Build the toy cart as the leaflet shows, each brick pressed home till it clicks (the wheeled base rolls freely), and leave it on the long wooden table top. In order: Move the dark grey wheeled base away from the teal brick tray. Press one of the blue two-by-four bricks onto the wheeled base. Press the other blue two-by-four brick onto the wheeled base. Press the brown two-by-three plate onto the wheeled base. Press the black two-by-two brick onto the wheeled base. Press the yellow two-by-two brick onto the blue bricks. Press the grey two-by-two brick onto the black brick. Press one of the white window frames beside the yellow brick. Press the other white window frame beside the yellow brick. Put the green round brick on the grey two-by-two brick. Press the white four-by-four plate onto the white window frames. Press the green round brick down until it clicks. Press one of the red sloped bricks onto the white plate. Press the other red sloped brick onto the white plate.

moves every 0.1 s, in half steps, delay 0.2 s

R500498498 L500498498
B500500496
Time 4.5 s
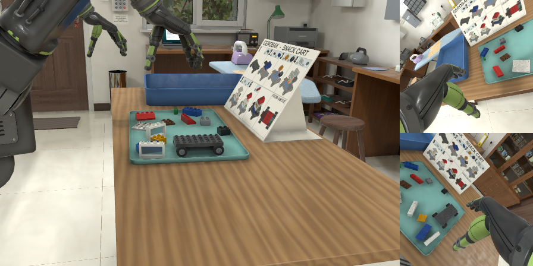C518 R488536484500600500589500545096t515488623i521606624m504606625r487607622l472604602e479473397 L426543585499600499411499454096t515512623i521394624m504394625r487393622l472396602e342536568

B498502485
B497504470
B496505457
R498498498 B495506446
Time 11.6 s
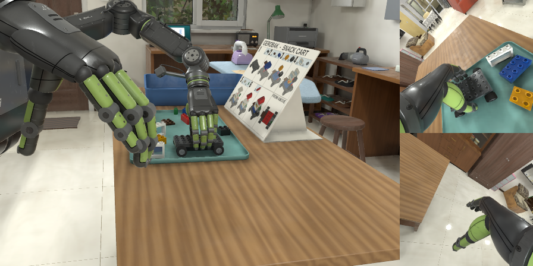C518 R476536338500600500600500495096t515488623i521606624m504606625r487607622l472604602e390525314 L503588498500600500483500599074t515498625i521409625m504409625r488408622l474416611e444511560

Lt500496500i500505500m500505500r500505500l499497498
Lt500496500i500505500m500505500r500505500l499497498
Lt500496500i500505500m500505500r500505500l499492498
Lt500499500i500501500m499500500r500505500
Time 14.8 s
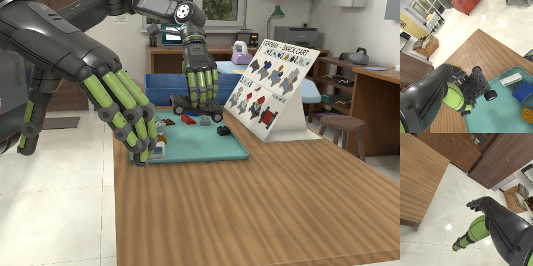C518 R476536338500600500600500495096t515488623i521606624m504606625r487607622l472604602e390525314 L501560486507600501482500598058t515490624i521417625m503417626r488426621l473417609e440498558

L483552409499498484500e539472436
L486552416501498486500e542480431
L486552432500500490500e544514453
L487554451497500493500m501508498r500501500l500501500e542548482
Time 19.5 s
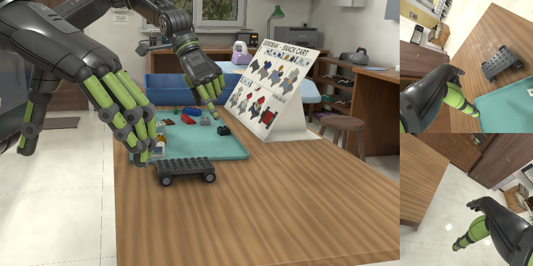C518 R476536338500600500600500495096t515488623i521606624m504606625r487607622l472604602e390525314 L511560480531594517463496593071t515512623i515395624m506457575r490460566l478461559e443491550

L528440640510472488500e439482531
L519438646510468488500e437486533
L506438652508468489500e435492532
R498498502 L494440658506466491500e433498532
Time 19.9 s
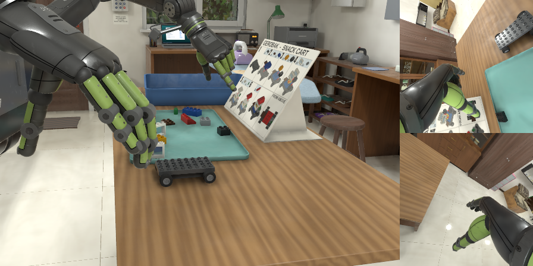C518 R476536338500600500600500495096t515488623i521606624m504606625r487607622l472604602e390525314 L519548508534589530445493583071t515512623i515395624m506457575r490460566l478461559e431487557

L482446657503466493500e433506532
L470452657499468494500e433512532
L460464655496468497500e435518532
L451476649494468499500e439526531
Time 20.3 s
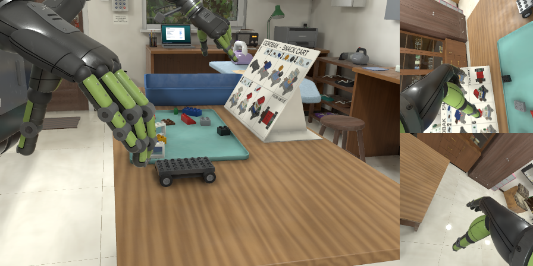C518 R476536338500600500600500495096t515488623i521606624m504606625r487607622l472604602e390525314 L518534547531585543424495564071t515512623i515395624m506457575r490460566l478461559e412488567

L445490638492470500500e444534528
L441504627489474502500e448540527
L442518611487478502500e455544524
L445530597485480503500
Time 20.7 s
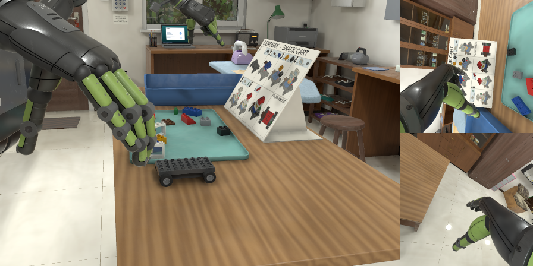C518 R475536338500600500600500495096t515488623i521606624m504606625r487607622l472604602e390525314 L506531578522588543411500546071t515512623i515395624m506457575r490460566l478461559e400496574

L448540582483484505500
L455548567482488507500
L464556552482490509500e493556517
L472558538482494509500e499556514
